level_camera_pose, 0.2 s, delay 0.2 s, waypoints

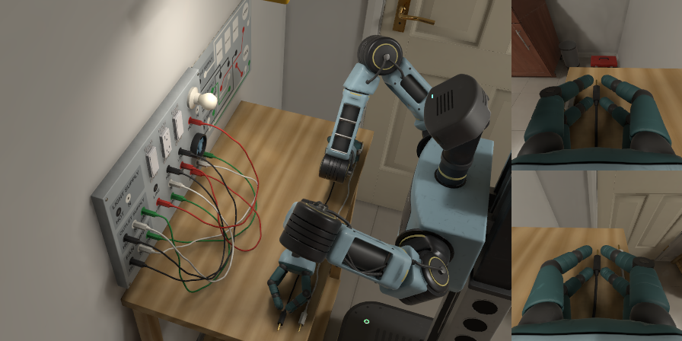R 267 1133 1219, 27 43 86, 95 0 -30, 10, tips 19 -13 130, 19 13 130, -19 13 130, -19 -13 130. L 71 1131 684, -31 42 -85, -94 0 34, 9, tips 19 13 130, 19 -12 130, -19 -13 130, -19 12 130. Base. Camera 1169, 0 71 70, 100 0 0
R567783555527543586595500470010t500500500i500500500m500500500r500500500 L518783421469542415406500534009t500500500i500500500m500500500r500500500 B500500500

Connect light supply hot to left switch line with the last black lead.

R567786555527542587595501470004t500504501i500497500m500497500r500503500 L518786421469540414406500534001t500495501i500504501m500504501r500496501
